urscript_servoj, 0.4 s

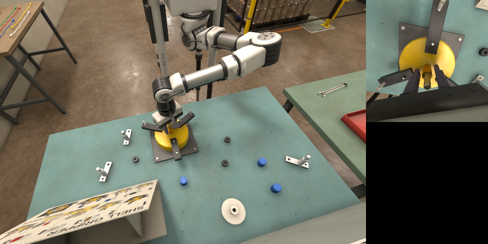R joints -30 103 93 122 80 80 65, 590 -208 87, 0 0 -100, 40 -91 0, 35. Torso joints 644. Base. Camera 998 -224 679, -58 10 -81, 24 97 -5
servoj([-0.5322, 1.8008, 1.6251, 2.1374, 1.4038, 1.4038, 1.1409])
rq_move(173)
set_torso([0.644])
set_base([0.000, 0.000, 0.0000])

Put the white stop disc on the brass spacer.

servoj([-0.5633, 1.8647, 1.5010, 2.0695, 1.2795, 1.4914, 1.2207])
set_base([0.000, 0.000, 0.0001])
